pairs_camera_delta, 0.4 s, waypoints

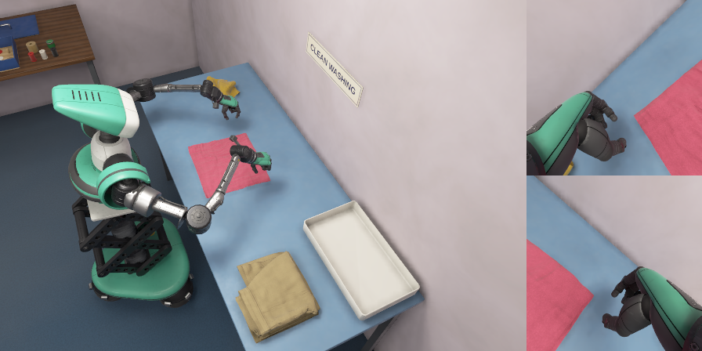R -10 -29 1822, 1 62 79, 87 -39 29, 20, tips 15 23 124, 15 71 126, 7 43 74, -10 41 66, -22 39 59. L -159 -299 2043, 1 63 78, -96 23 -17, 20, tips 15 -23 124, 16 -71 126, 6 -43 75, -10 -41 66, -22 -39 59. Base. Camera 2320, 2 -63 -77

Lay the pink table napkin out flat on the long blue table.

R: position x=+15 y=+21 z=+85 rotation rx=-0.7 ry=+4.3 rz=+7.0 grip=+1 thumb thumb_x=+0 thumb_y=-1 thumb_z=+0 index index_x=+0 index_y=+0 index_z=+0 middle middle_x=+0 middle_y=+0 middle_z=+0 ring ring_x=+0 ring_y=+0 ring_z=+0 little little_x=+0 little_y=+0 little_z=+0 | L: position x=+46 y=+59 z=+53 rotation rx=-0.5 ry=-3.4 rz=-2.7 grip=+1 thumb thumb_x=+0 thumb_y=+0 thumb_z=+0 index index_x=+0 index_y=+0 index_z=+0 middle middle_x=+0 middle_y=+0 middle_z=+0 ring ring_x=+0 ring_y=+0 ring_z=+0 little little_x=+0 little_y=+0 little_z=+0 | base forward=+0 left=+0 turn_left=+0.0
